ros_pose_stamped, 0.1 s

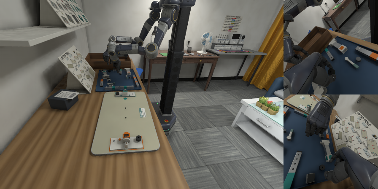R 553 -31 894, -1 -1 -100, 50 87 -1, 20, tips 15 22 124, 15 70 125, 6 43 74, -10 40 66, -21 39 59. L 470 126 870, 0 0 -100, 23 97 0, 9, tips 15 -31 124, 15 -64 125, 7 -45 63, -10 -42 56, -22 -42 51. Base. Camera 490 1272 1298, -19 -84 -51, -98 18 5
right_pose: {position: {x: 0.5530, y: -0.0310, z: 0.8945}, orientation: {x: -0.258, y: -0.966, z: 0.005, w: 0.006}}
right_gripper: {position: 0.0202}
right_thumb: {thumb_x: 0.0153, thumb_y: 0.0217, thumb_z: 0.1245}
right_index: {index_x: 0.0150, index_y: 0.0702, index_z: 0.1254}
right_middle: {middle_x: 0.0061, middle_y: 0.0435, middle_z: 0.0745}
right_ring: {ring_x: -0.0098, ring_y: 0.0401, ring_z: 0.0664}
right_little: {little_x: -0.0209, little_y: 0.0392, little_z: 0.0592}
left_pose: {position: {x: 0.4700, y: 0.1260, z: 0.8704}, orientation: {x: -0.116, y: -0.993, z: 0.000, w: 0.000}}
left_gripper: {position: 0.0088}
left_thumb: {thumb_x: 0.0151, thumb_y: -0.0307, thumb_z: 0.1241}
left_index: {index_x: 0.0151, index_y: -0.0642, index_z: 0.1252}
left_middle: {middle_x: 0.0067, middle_y: -0.0447, middle_z: 0.0629}
left_ring: {ring_x: -0.0099, ring_y: -0.0420, ring_z: 0.0561}
left_little: {little_x: -0.0221, little_y: -0.0417, little_z: 0.0508}
base: {forward: 0.0000, left: 0.0000, turn_left: 0.000}

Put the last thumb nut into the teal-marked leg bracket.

right_pose: {position: {x: 0.5564, y: -0.0235, z: 0.8596}, orientation: {x: -0.241, y: -0.970, z: 0.001, w: -0.001}}
right_gripper: {position: 0.0206}
right_thumb: {thumb_x: 0.0152, thumb_y: 0.0218, thumb_z: 0.1245}
right_index: {index_x: 0.0150, index_y: 0.0716, index_z: 0.1254}
right_middle: {middle_x: 0.0054, middle_y: 0.0435, middle_z: 0.0737}
right_ring: {ring_x: -0.0099, ring_y: 0.0404, ring_z: 0.0668}
right_little: {little_x: -0.0206, little_y: 0.0392, little_z: 0.0593}
left_pose: {position: {x: 0.4704, y: 0.1258, z: 0.8706}, orientation: {x: -0.116, y: -0.993, z: 0.000, w: 0.001}}
left_gripper: {position: 0.0000}
left_thumb: {thumb_x: 0.0170, thumb_y: -0.0466, thumb_z: 0.1191}
left_index: {index_x: 0.0175, index_y: -0.0483, index_z: 0.1203}
left_middle: {middle_x: 0.0067, middle_y: -0.0447, middle_z: 0.0628}
left_ring: {ring_x: -0.0100, ring_y: -0.0414, ring_z: 0.0564}
left_little: {little_x: -0.0217, little_y: -0.0417, little_z: 0.0507}
base: {forward: -0.0001, left: 0.0000, turn_left: 0.000}
